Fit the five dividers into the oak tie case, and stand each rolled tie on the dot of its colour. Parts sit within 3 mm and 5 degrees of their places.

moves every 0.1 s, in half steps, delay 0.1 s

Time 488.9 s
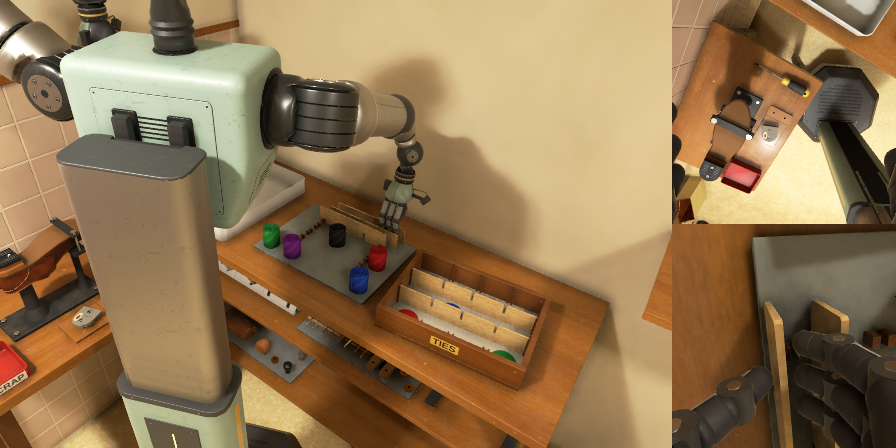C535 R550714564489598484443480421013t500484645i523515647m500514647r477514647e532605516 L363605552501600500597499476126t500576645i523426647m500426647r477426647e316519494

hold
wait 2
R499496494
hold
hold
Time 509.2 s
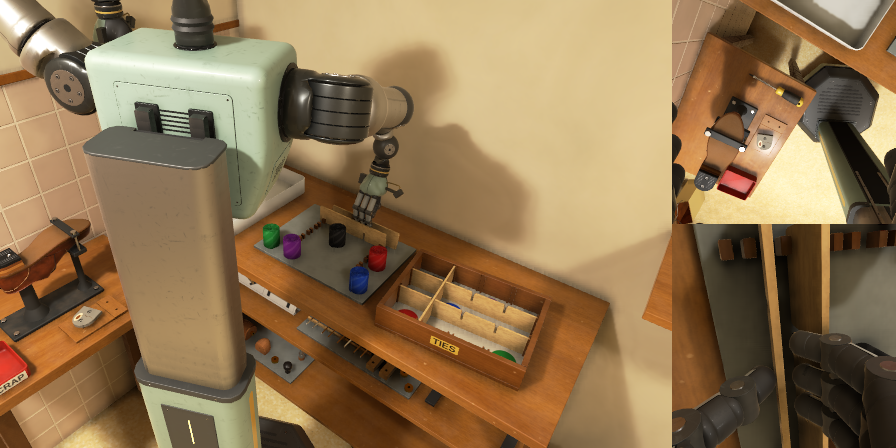C535 R529714571482595475443469424010t500486645i523513647m500513647r477513646e533604526 L369605560501600499597499477126t500576645i523426647m500426647r477426647e322519501

hold
Rt500503500i500496500m500496500r500497500
Rt500504500i500495500m500494500r500495500
Rt500504500i500495500
Rt500504501i500494500m500494500r500495500
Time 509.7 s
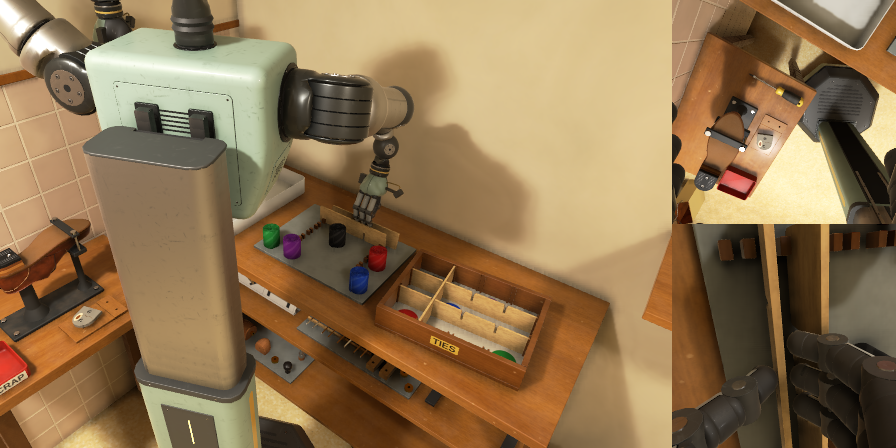C535 R529714571482595475443469424006t500487645i523510647m500511647r477511647e533604526 L369605560501600500597499477126t500576645i523426647m500426647r477426647e322519501

Rt500499500m500498499r500495500
Rt500501499i500499499m500498499r500499500
Rt500513493i500494496m500493496r500495497
Rt500525486i500488494m500487494r500490494
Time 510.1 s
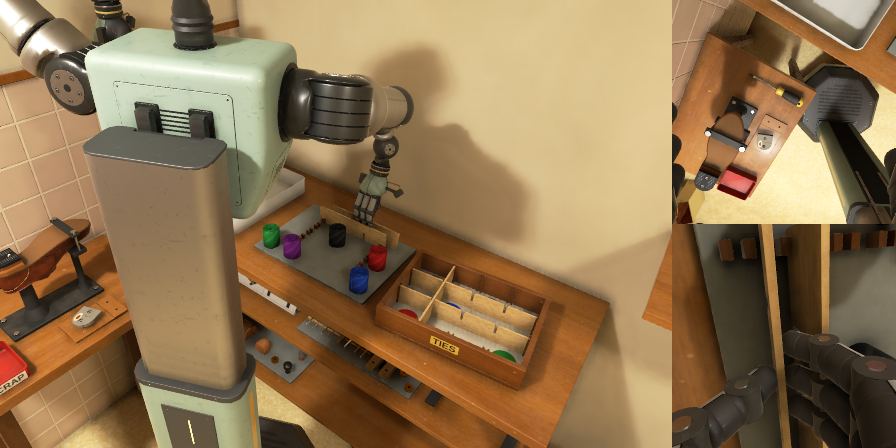C535 R529713571482595475443469424003t500487645i523507647m500508647r477507647e533604526 L369605560501600500597499477126t500576645i523426647m500426647r477426647e322519501

Rt500532480i500484492m500483492r500485492
Rt500530481i500484492
Rm500483492
hold
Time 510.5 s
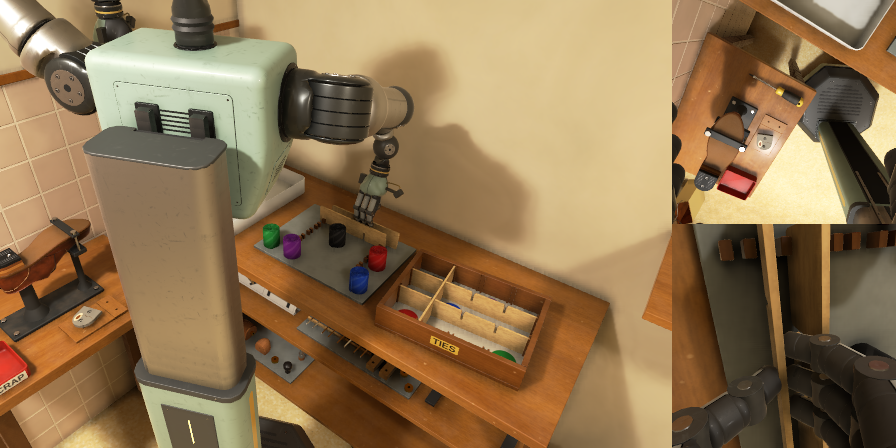C535 R529714571482595475443469424000t500491644i523507646m500507646r477507646e533604526 L369605560501600500597499477126t500576645i523426647m500426647r477426647e322519501

Rr500484492
hold
R501490496
R501476496
R501454496
R500428497
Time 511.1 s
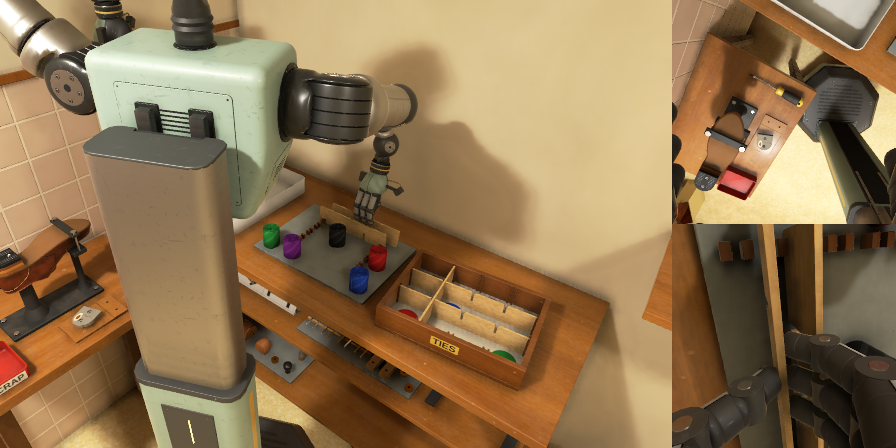C535 R529710571482595475443469424000t500491644i523507646m500507646r477507646e535602526 L369605560501600499597499477126t500576645i523426647m500426647r477426647e322519501

R503408492500498500500e550432492
R507398487500494500500e549418486
R518414464501484498500e554422480
R540444430502466497500e565436461
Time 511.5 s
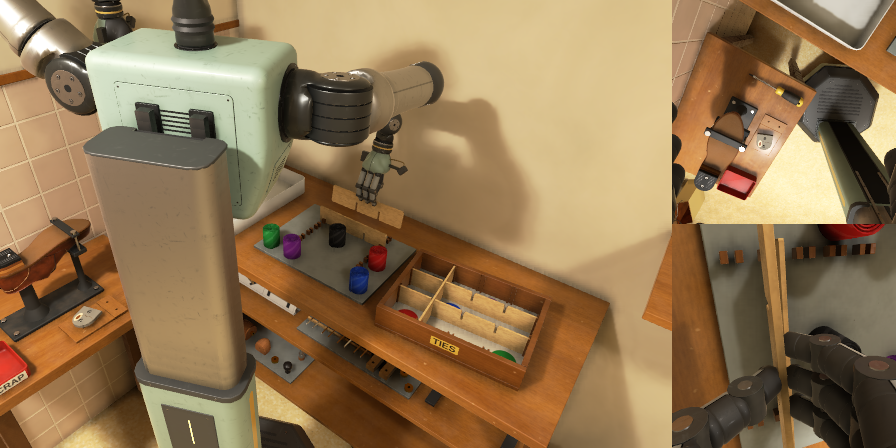C535 R530691570483595475445470422000t500491644i523507646m500507646r477507646e547589523 L369605560501600499597499477126t500576645i523426647m500426647r477426647e322519501

R558474402502450497500
R567490393505444496500
R569496390505442496500
R567498390505444496500
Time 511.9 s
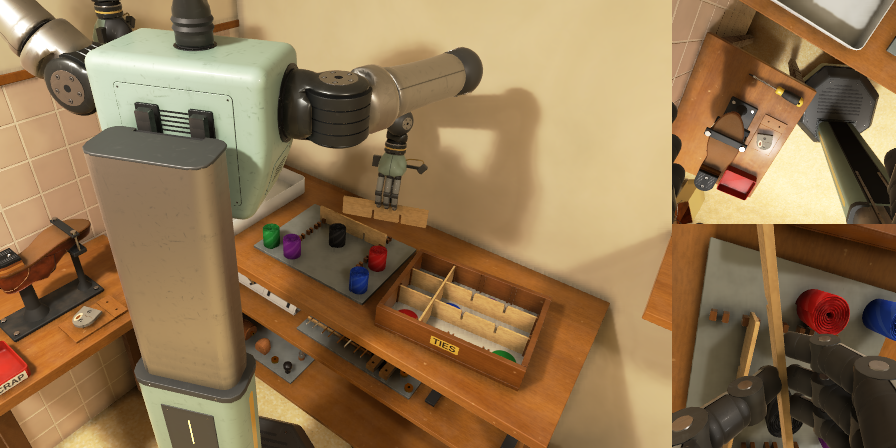C535 R543686549496597475476474406000t500491644i523507646m500507646r477507646e563577511 L369605560501600499597499477126t500576645i523426647m500426647r477426647e322519501

R568498389507444497500
R567498390507442497500
R568498389506442499500
R569498387506444499500e551508371
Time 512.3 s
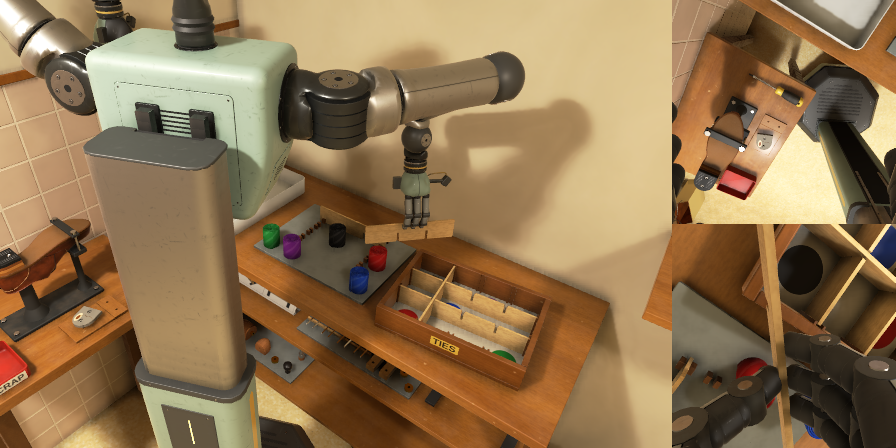C535 R557686526507598480517479404000t500491644i523507646m500507646r477507646e577573490 L369605560501600499597499477126t500576645i523426647m500426647r477426647e322519501

R569498387506444499500e544520349
R570500385507442500500e527528329
R572500387507442500500e509528317
R575498386507442500500
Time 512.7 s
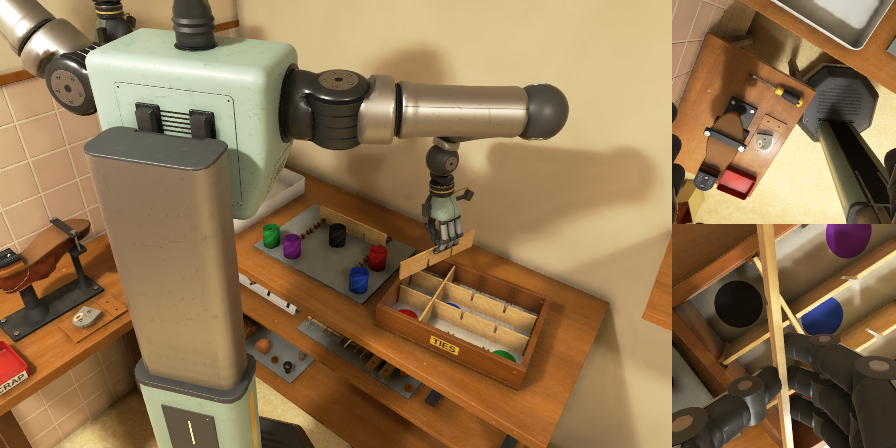C535 R572686502513599489556484419000t500491644i523507646m500507646r477507646e586576457 L370605560501600499597499477126t500576645i523426647m500426647r477426647e322519502

R568504396504446501500
R557518410503454502500
R541526436502468501500e476498424
R521530468501482498500e492490477
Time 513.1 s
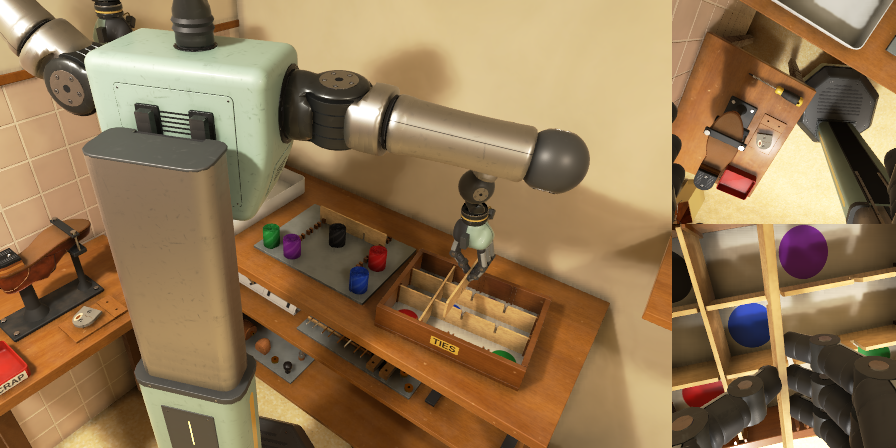C535 R586689481513599498581488443000t500491644i523507646m500507646r477507646e581581422 L369604559501600500597499477126t500576645i523426647m500426647r477426647e322519502

R506522492e503490502
R498510499
hold
hold
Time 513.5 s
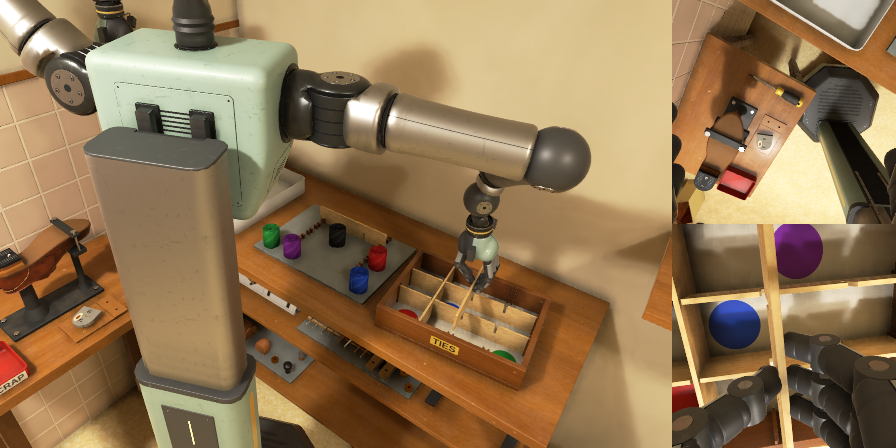C535 R587693479514599499584487447000t500491644i523507646m500507646r477507646e580579419 L370605560501600499597499477126t500576645i523426647m500426647r477426647e322519502

hold
hold
hold
R498500503t500528483
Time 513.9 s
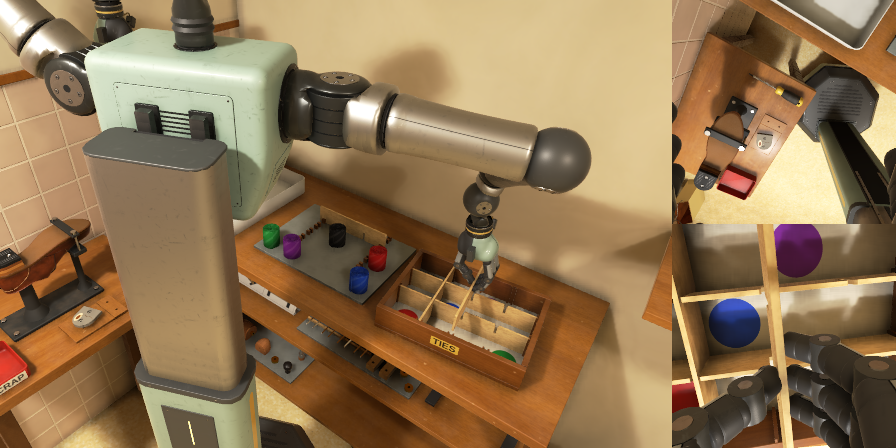C535 R587693479514599499584487447000t500491644i523507646m500507646r477507646e580579419 L369604559501600500597499477126t500576645i523426647m500426647r477426647e322519502

R496502505
R496500502
hold
hold
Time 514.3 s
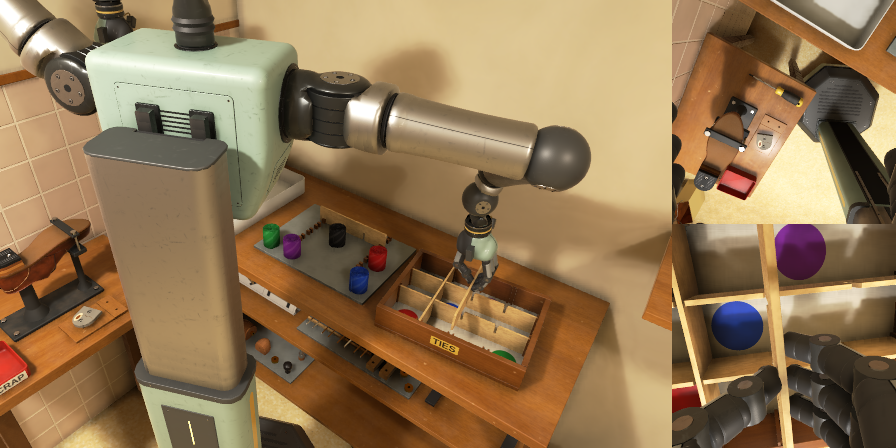C535 R587693480514599499584487447000t500491644i523507646m500507646r477507646e580579420 L370605560501600500597499477126t500576645i523426647m500426647r477426647e322519502

R498502499
R500508500499500502500
R500512500
R500514500
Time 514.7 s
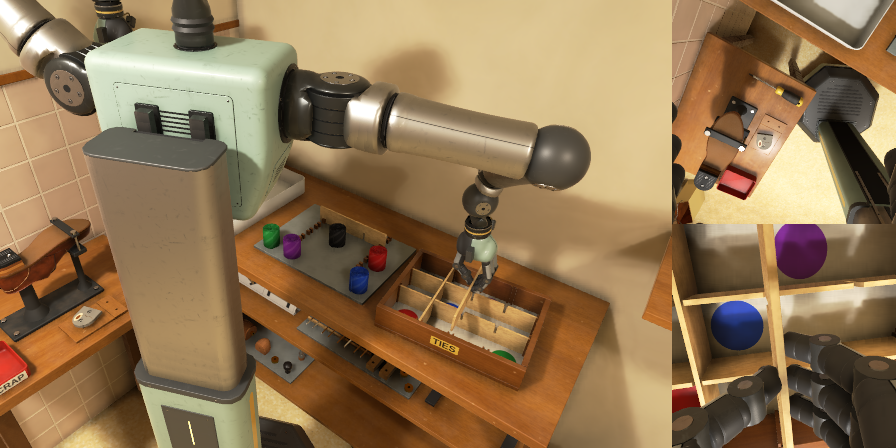C535 R587695480514599498584488447000t500491644i523507646m500507646r477507646e581579421 L369605560501600500597499477126t500576645i523426647m500426647r477426647e322519502

R500516500
R498516499
R497514498499500502500
R497510498496500505500
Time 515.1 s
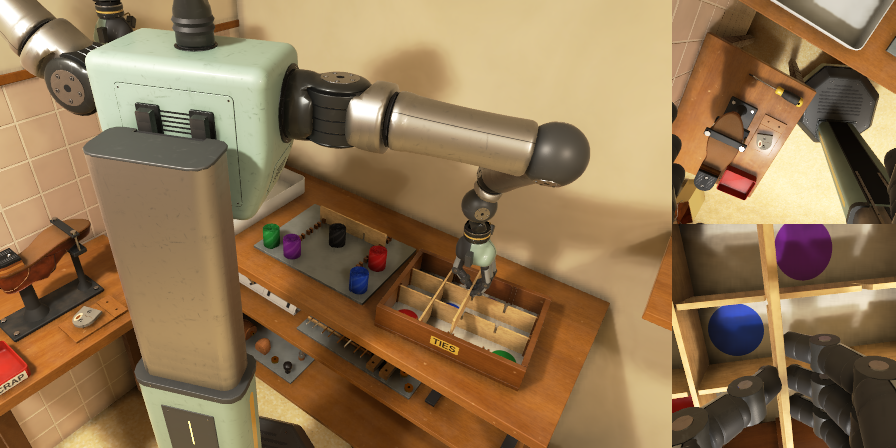C535 R587698480513599498584488447000t500491644i523507646m500507646r477507646e582579424 L370605560501600500597499477126t500576645i523426647m500426647r477426647e322519502

R498512499494500505500
R498516499491500506500
R500514500
R500510503
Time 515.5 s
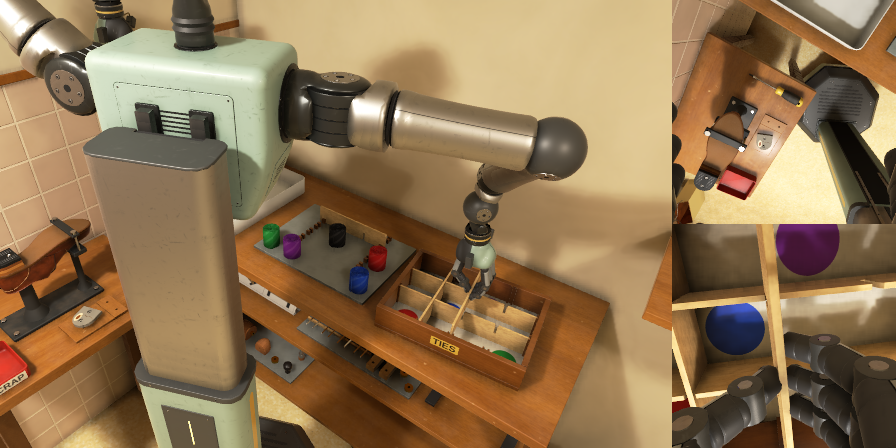C535 R587702480510599493584488448000t500491644i523506646m500507646r477507646e583580430 L369605560501600500597499477126t500576645i523426647m500426647r477426647e322519502

R500506503
hold
R502506501
Rr500483491
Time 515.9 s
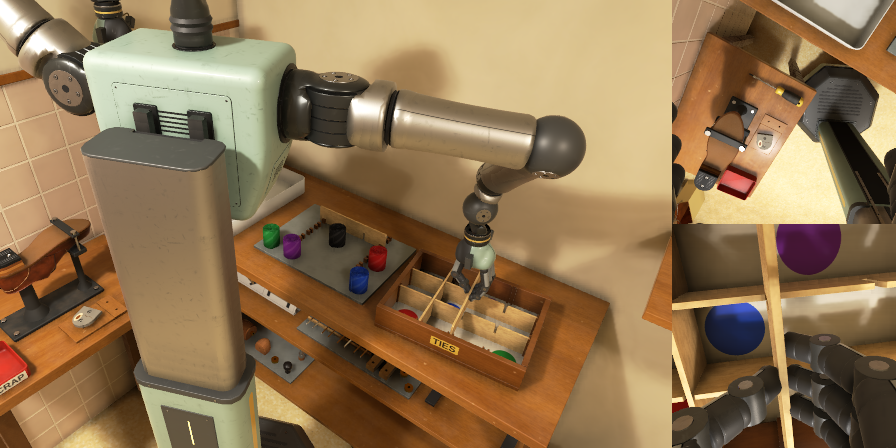C535 R587702480510599493584488448000t500491643i523507646m500507646r477507646e584580431 L369605559501600500597499476126t500576645i523426647m500426647r477426647e322519502

R502508501
R502516501499500502500
R500526503
R500538503497502500500t500527483i500483492m500482491r500484492
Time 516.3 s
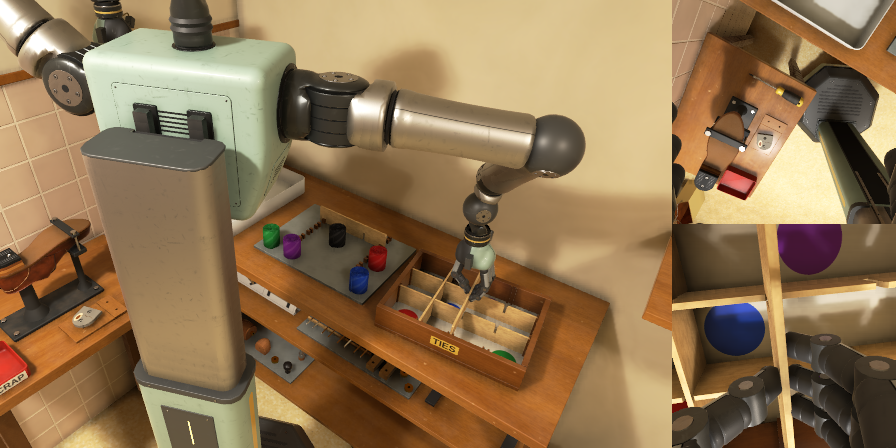C535 R587703480509599493584488448000t500492643i523507646m500508647r477508646e584580432 L369605559501600500597499477126t500576645i523426647m500426647r477426647e322519502

R502546501496502502500
R502548501
R501546498499500502500
R502538497
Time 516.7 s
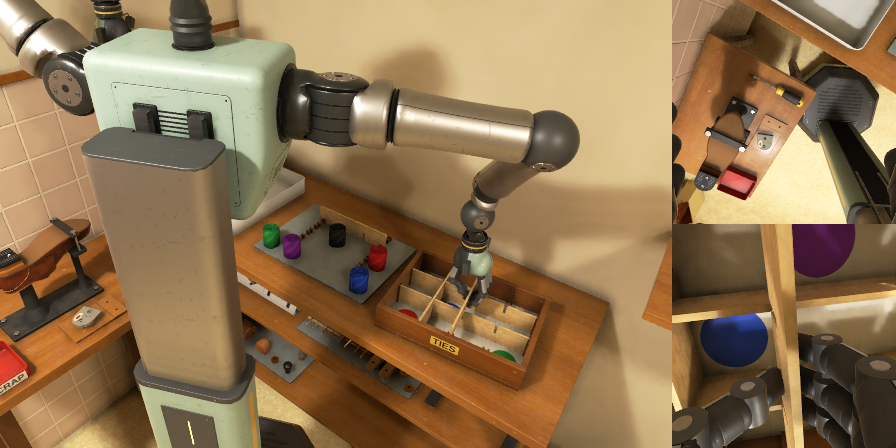C535 R587709481509599491584487447000t500493641i523508647m500509647r477509646e585581439 L369605560501600500597499477126t500576645i523426647m500426647r477426647e322519502

R501528496
hold
R504520495
hold
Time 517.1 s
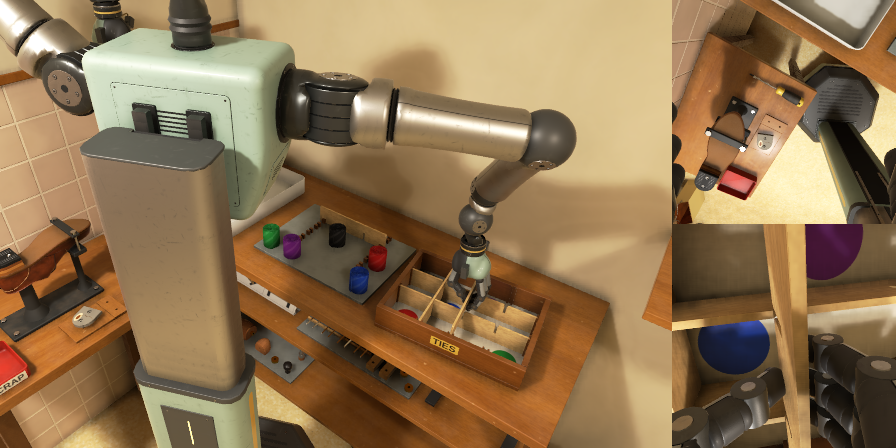C535 R587711481509599491584487447000t500494641i523509647m500509647r477510646e585582442 L369605560501600500597499477126t500576645i523426647m500426647r477426647e322519502

hold
R504510495t500519490i500486494m500485493r500486494
R502500494t500507497i500495498m500495498r500495498
R502490494503500500500t500500499i500501500m500501500r500501500
R502480494506500495500t500500499
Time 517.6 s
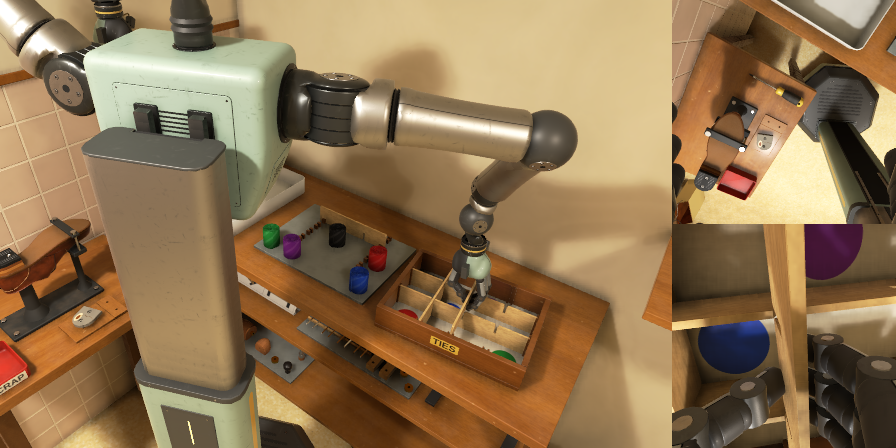C535 R587711481509599491584488447000t500493642i523509647m500510647r477511647e585582441 L369605560501600499597499477126t500576645i523426647m500426647r477426647e322519502

R500468493511498491500t500500499
R496462492511498491500t500500499i500501500m500501500r500501500
R496466495510498493500t500498500i500502500m500503500r500503500
R497472498509498494500i500503499m500503499e493488468
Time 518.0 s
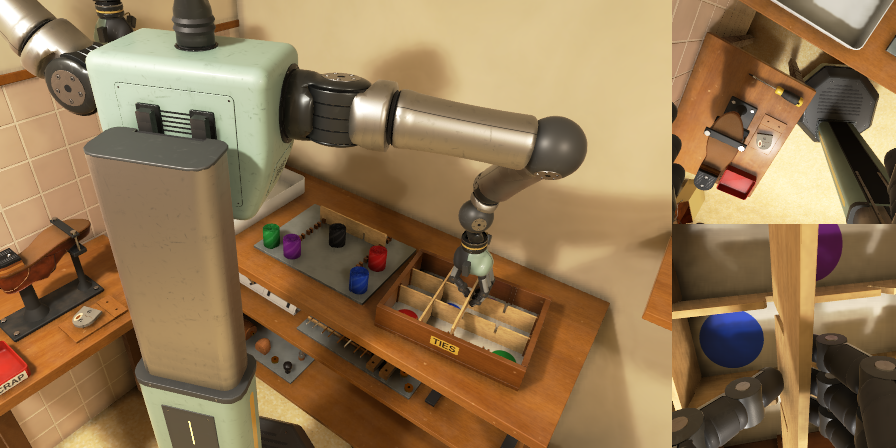C535 R587705480514599498584487447003t500491641i523511647m500511648r477512647e584580431 L370604559501600500597499476126t500576645i523426647m500426647r477426647e322519502

R498484499505500496500t500498500
Ri500501500m500501500
Ri500501500m500501500r500502500
R498500499t500497502i500502500m500502500
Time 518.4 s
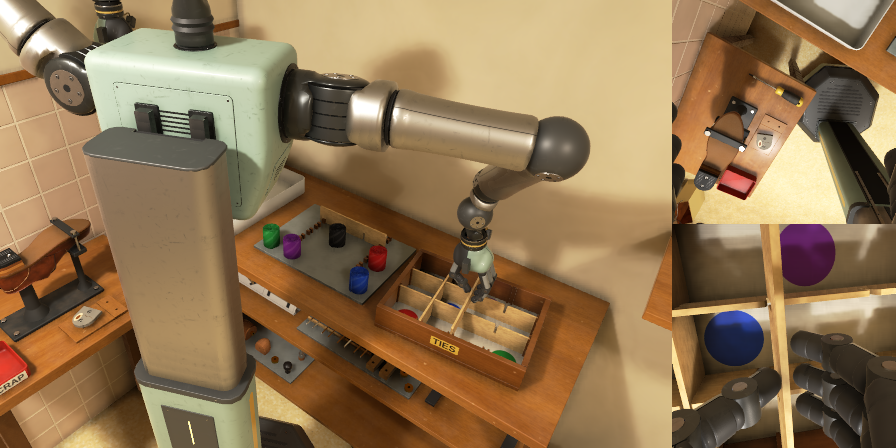C535 R587702480517599501584486447007t500489642i523514647m500514647r477514647e582578427 L370605560501600500597499477126t500576645i523426647m500426647r477426647e322519502

Rt500496503r500501500
Rt500495503
hold
R498500496
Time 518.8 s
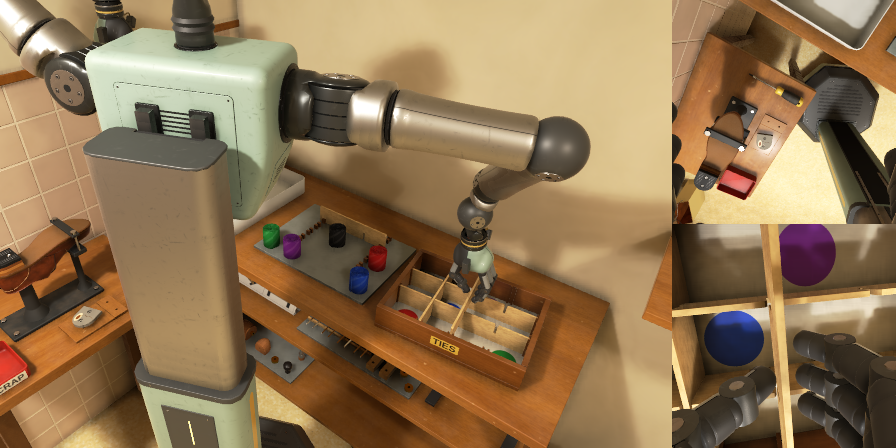C535 R587702480517599501584486447012t500485644i523515647m500515647r477515647e583578427 L369604560501600500597499477126t500576645i523426647m500426647r477426647e322519502

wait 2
Rt500499500
R498498499
Rt500503500i500496500m500496500r500496500
Rt500504500i500495500m500495500r500495500
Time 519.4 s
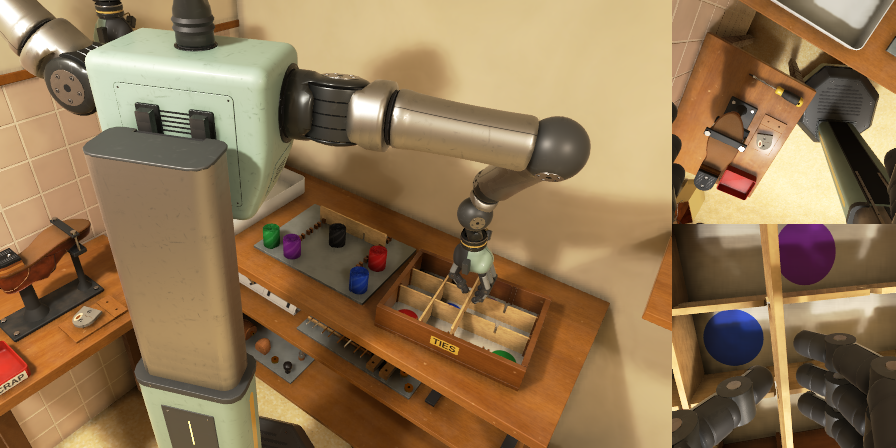C535 R587702480517599501584486447014t500483645i523515647m500516647r477515647e582578427 L370605560501600500597499477126t500576645i523426647m500426647r477426647e322519502

Ri500495500m500495500r500494500
Rt500504501i500495500m500494500r500494500
Rt500504501i500495500m500494500r500494500
Rt500505500i500495500m500494500r500494500
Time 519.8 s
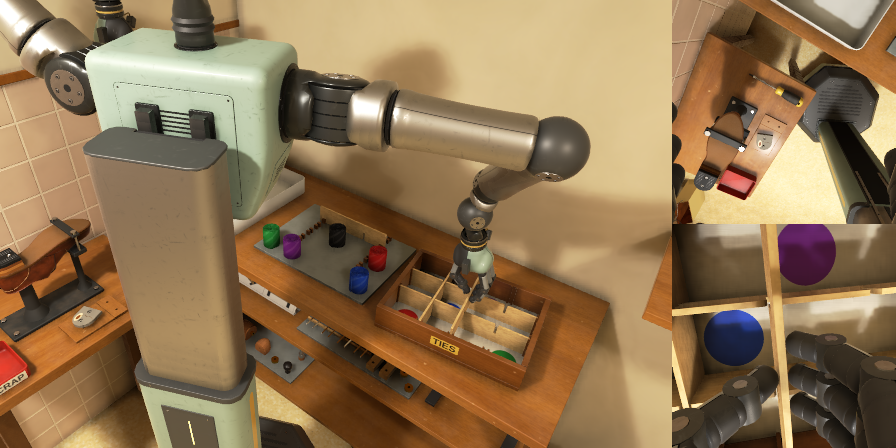C535 R587702480517599501584486447004t500488645i523510647m500510647r477509647e582578427 L370605560501600500597499477126t500576645i523426647m500426647r477426647e322519502

Rt500502499i500499499m500499499r500498499
Rt500513494i500494497m500494497r500493497
Rt500524486i500488494m500488493r500487493
Rt500531479i500484492m500483491r500483491
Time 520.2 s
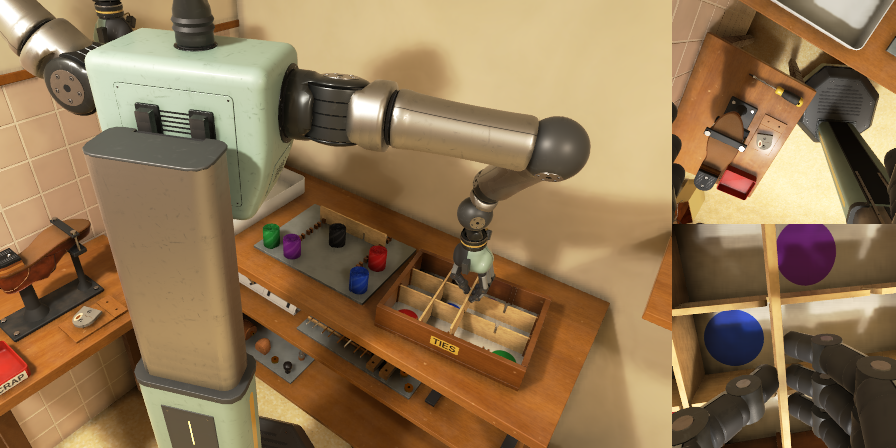C535 R587702480517599501584486447001t500489645i523508646m500508647r477507647e582578427 L370605560501600500597499477126t500576645i523426647m500426647r477426647e322519502

Rt500530480i500484492
Ri500483492m500483492r500483491
R498496499t500529481
R498490499497500500500
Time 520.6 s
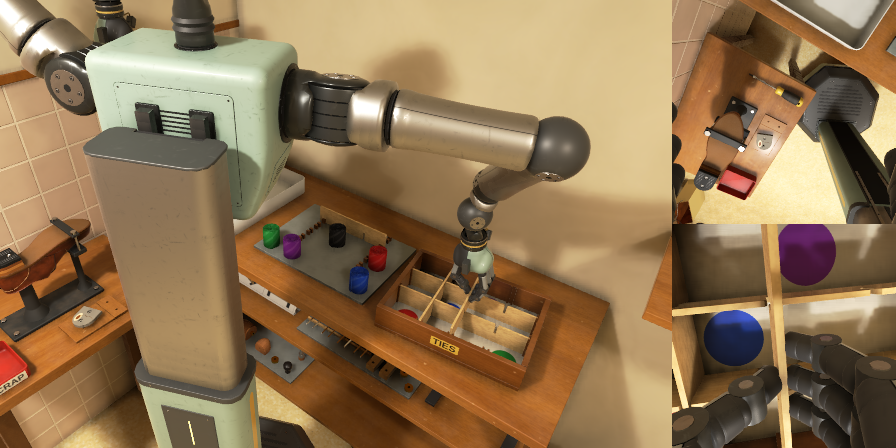C535 R587702480517599501584486447000t500491644i523507646m500507646r477507647e583578427 L370605560501600500597499477126t500576645i523426647m500426647r477426647e322519502

R497486498494500501500
R496486499493500503500
R496488499493500503500
hold
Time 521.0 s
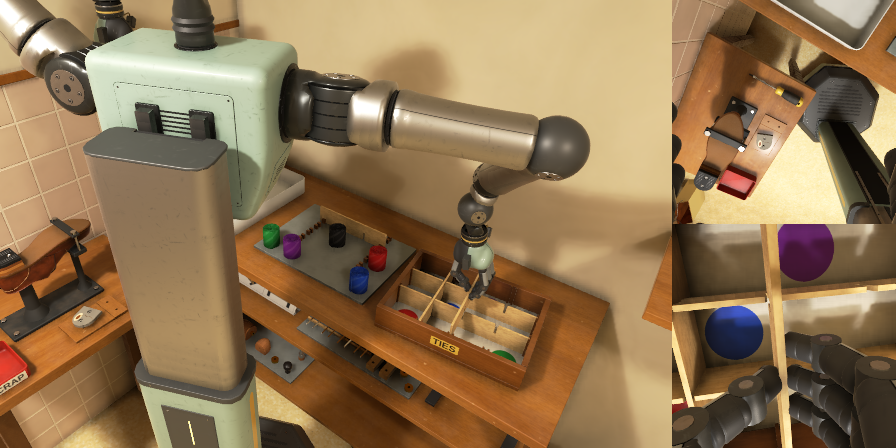C535 R587700480515599497584485448000t500491644i523507646m500507646r477507647e583578428 L370605560501600500597499477126t500576645i523426647m500426647r477426647e322519502

hold
hold
R498502496496502502500
R499504494494502505500
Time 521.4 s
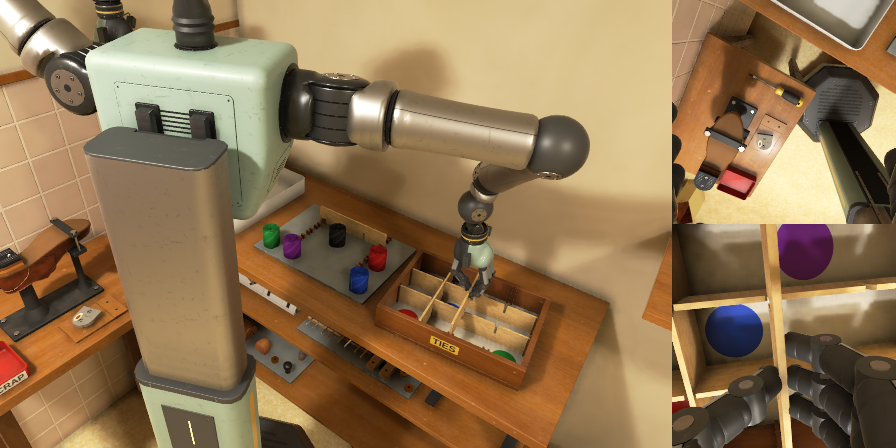C535 R587700480515599496584485448000t500491644i523507646m500507646r477507647e583578428 L370605560501600500597499477126t500576645i523426647m500426647r477426647e322519502

R500508497493500507500
R498510499491500506500
R497510498492500504500
R498510496495500504500
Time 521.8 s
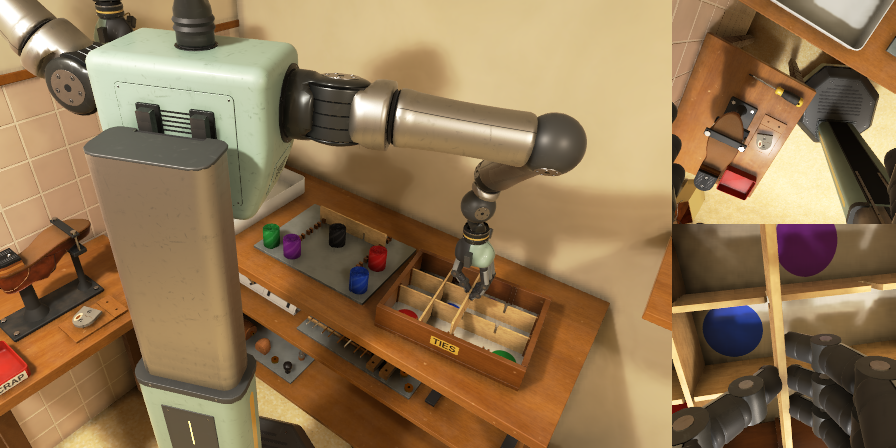C535 R587702481511599491584485448000t500491644i523507646m500507646r477507647e584579433 L370605560501600500597499477126t500576645i523426647m500426647r477426647e322519502

R498510496496500502500
R496512495
R496508495
R496504495499500502500
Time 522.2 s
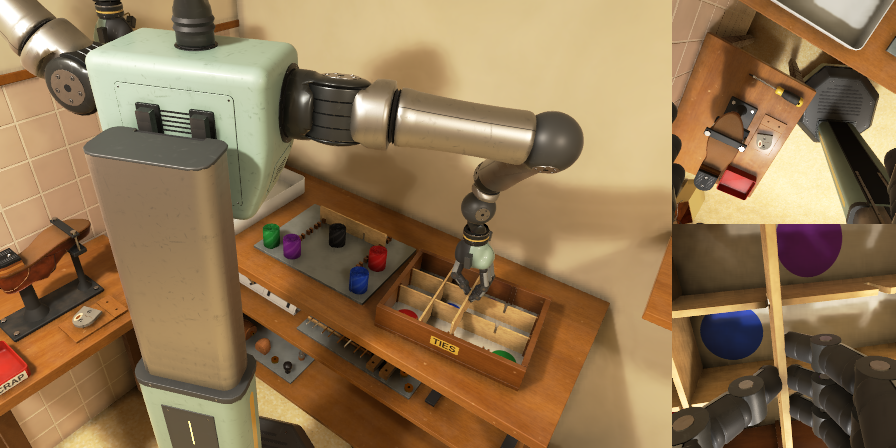C535 R588704481510599489584485448000t500491644i523507646m500507646r477507646e585580437 L370605560501600500597499477126t500576645i523426647m500426647r477426647e322519502

R496500495
hold
R496500495
R496508495
R498516496
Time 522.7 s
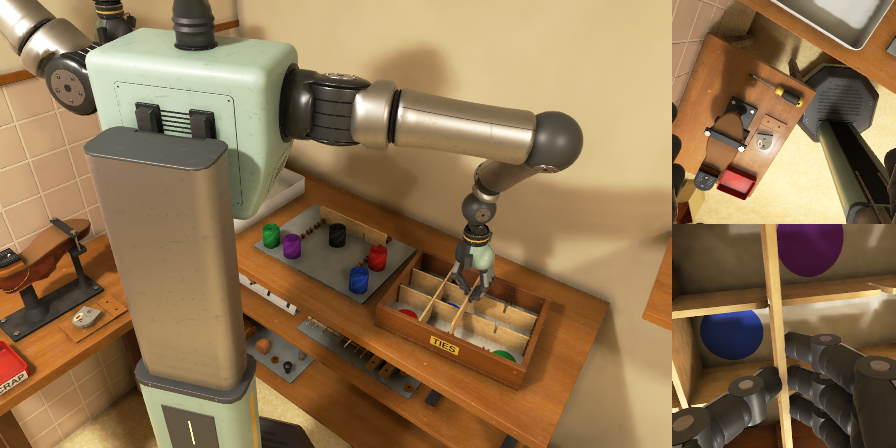C535 R588704481510599489585486449000t500491644i523507646m500507646r477507646e585580437 L370605560501600500597499477126t500576645i523426647m500426647r477426647e322519502

R498524496
R498530496
R498530496
R497526498
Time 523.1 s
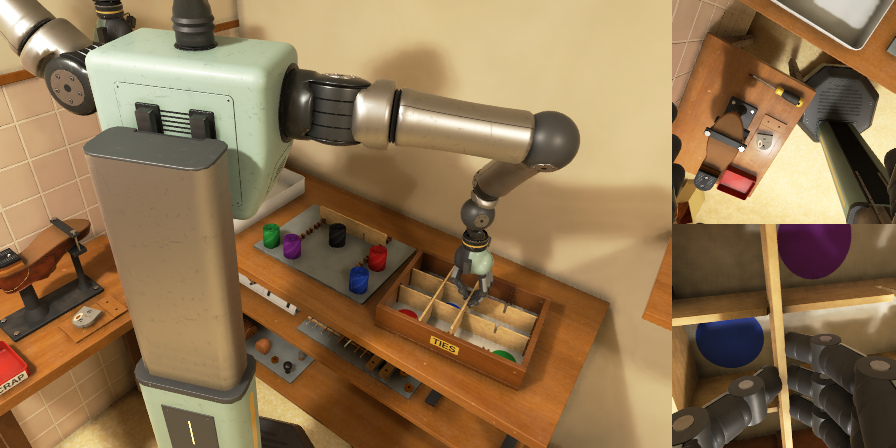C535 R588709481510599488585486449000t500491644i523507646m500507646r477507646e585582441 L370605560501600500597499477126t500576645i523426647m500426647r477426647e322519502

R497520498
R498512496t500528482r500482491
R498504499
hold
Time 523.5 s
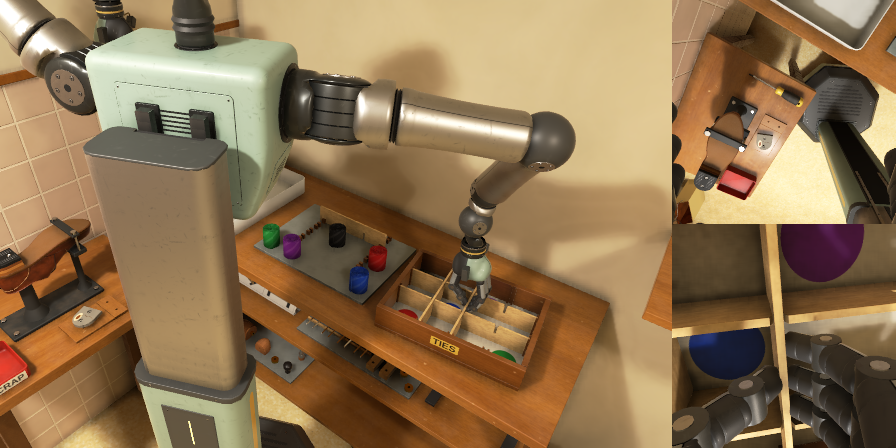C535 R588713481510599488585486449000t500491644i523507646m500507646r477507646e585583444 L369605560501600500597499477126t500576645i523426647m500426647r477426647e322519502

hold
R500504497
Rt500522488i500487494m500487494r500486493
Rt500508496i500496498m500495498r500495498
Rt500499500i500501500m500501500r500501500
hold
Rt500499500m500501500
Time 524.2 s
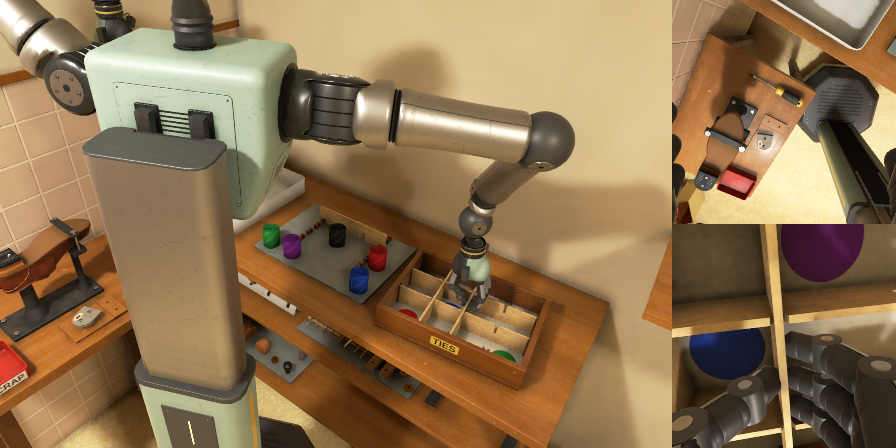C535 R588713481510599488584486449001t500490644i523508646m500508647r477508647e585583444 L369605560501600500597499477126t500576645i523426647m500426647r477426647e322519502

Ri500501500r500501500
Rt500498500i500503500m500503500r500503500
Rt500496500i500504500m500504500r500504500
Rm500503500
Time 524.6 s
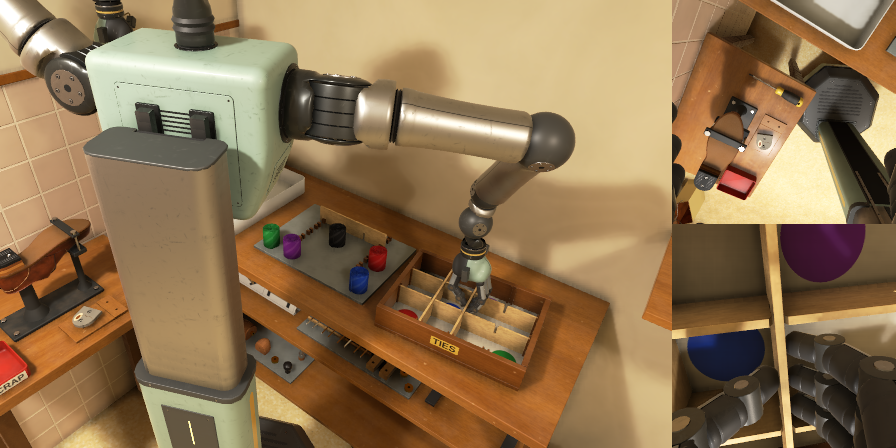C535 R588714481510599488585486449004t500488644i523510646m500510647r477510647e585583444 L370605560501600500597499477126t500576645i523426647m500426647r477426647e322519502

Ri500503500m500503500r500503500
R498496499t500499500
R498486499
R497470500m500501500r500501500
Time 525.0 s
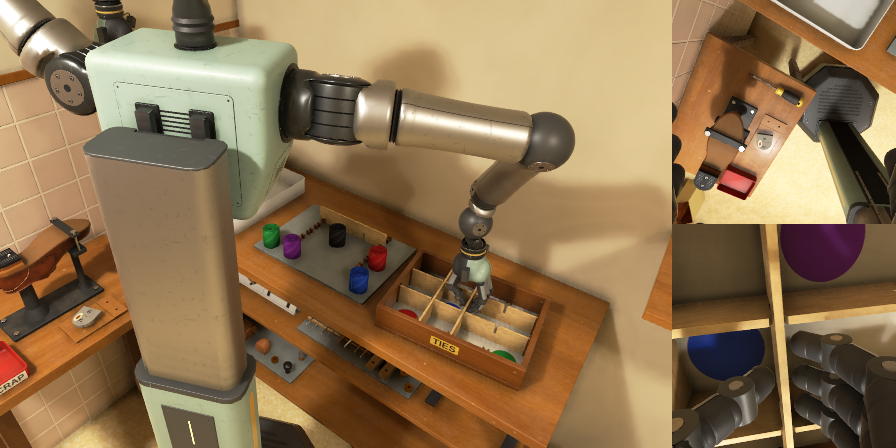C535 R588714481510599488585486449011t500485644i523513646m500513647r477513647e585583444 L370605560501600500597499477126t500576645i523426647m500426647r477426647e322519502

R494444501500502500500t500499501
R489426509500508500500
R468438541500524500500
R444462575500540500500
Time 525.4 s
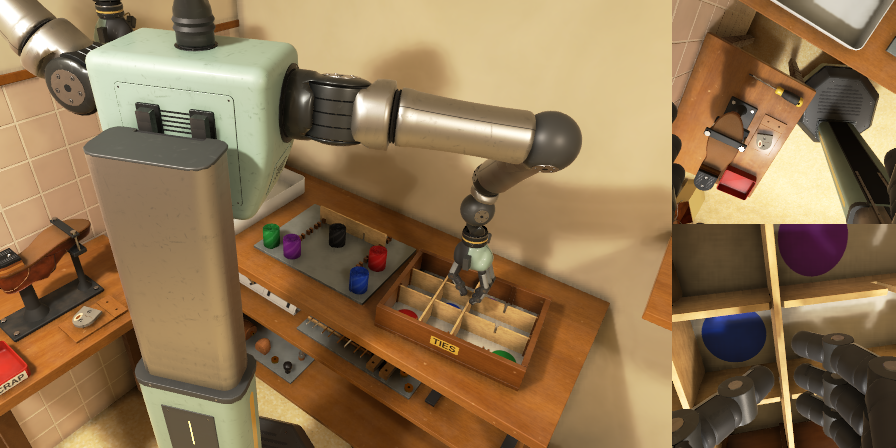C535 R587703482509599488583486446012t500484645i523514646m500514647r477514647e585580437 L370605560501600500597499477126t500576645i523426647m500426647r477426647e322519502

R430482597500550500500
R425494604500554500500e500514613
R425500604500556500500e493510616
R428498601501556498500
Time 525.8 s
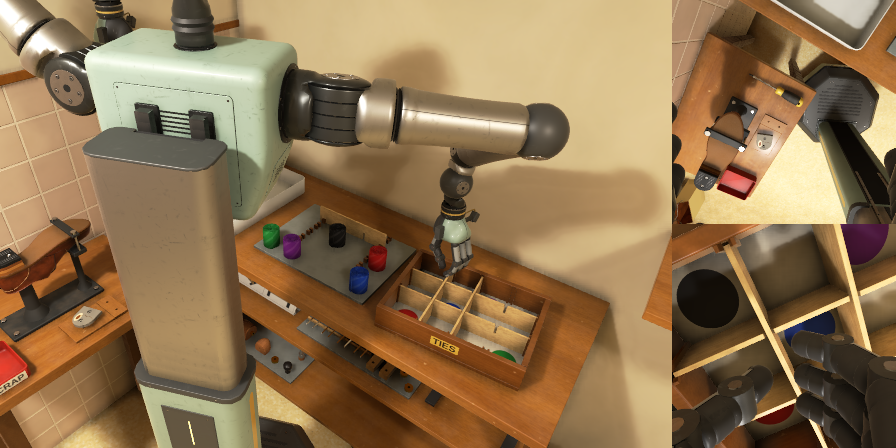C535 R573698501505599486560486421013t500484645i523514646m500514647r477514647e586583455 L370605560501600500597499477126t500576645i523426647m500426647r477426647e322518502

R426496597501556498500
R424496598501556498500
R426496600501556498500
R428498601501554498500
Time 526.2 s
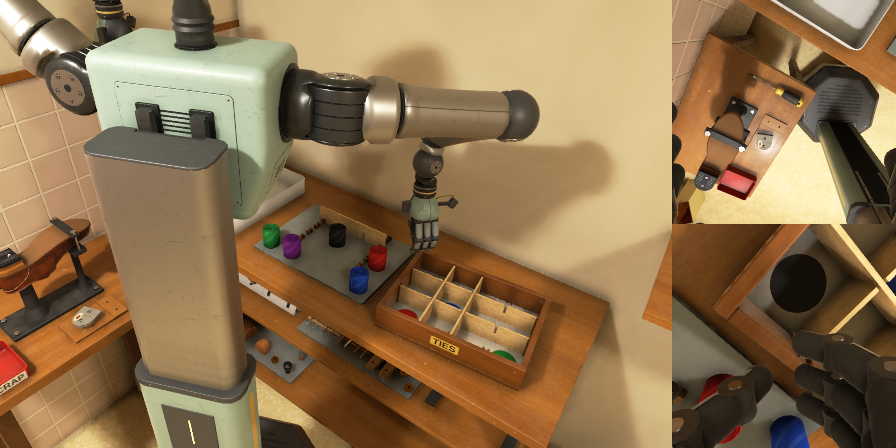C535 R558698523501599486523486404013t500484645i523514646m500514647r477514647e581586478 L369605560501600500597499476126t500576645i523426647m500426647r477426647e322519502

R429498599500554500500
R430498597500556500500
R427498598501556498500
R430498595500554497500
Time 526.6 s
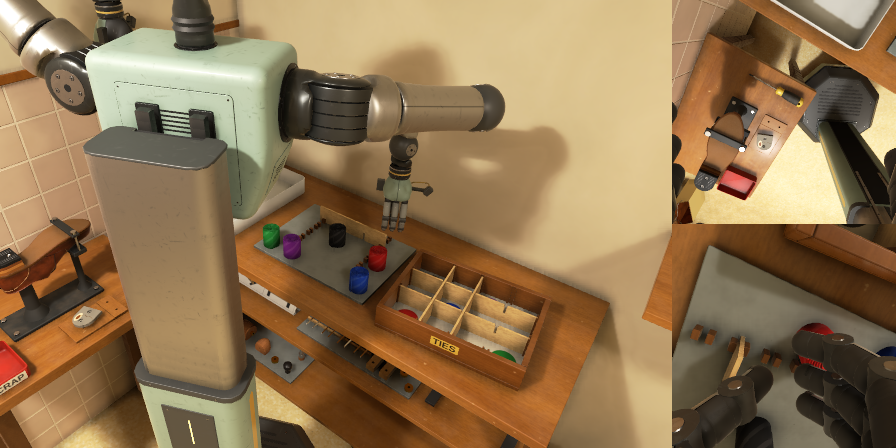C535 R543698546496599486482486403013t500484645i523514646m500514647r477514647e571591497 L369605560501600500597499477126t500576645i523426647m500426647r477426647e322519502

R435496587500550497500
R444496575500542500500e437502568
R461498551500530500500e451488551
R477496532501520498500
